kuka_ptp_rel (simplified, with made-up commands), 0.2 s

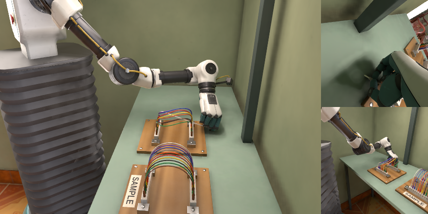R joints 29 24 56 -11 -98 89, 413 -533 -8, -17 12 -98, -31 -95 -6, 0, tips 18 37 106, 19 51 108, 6 43 66, -10 41 58, -21 40 53. Torso joints 366. Base. Camera -227 -1154 513, 51 74 -44, 82 -57 -1

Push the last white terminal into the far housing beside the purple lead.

PTP_REL {A1 -0.01, A2 0.15, A3 0.51, A4 0.10, A5 -0.47, A6 -0.18}
SET_middle({middle_x 0.0, middle_y 0.0, middle_z -0.9})
SET_little({little_x -0.3, little_y 0.8, little_z -1.3})
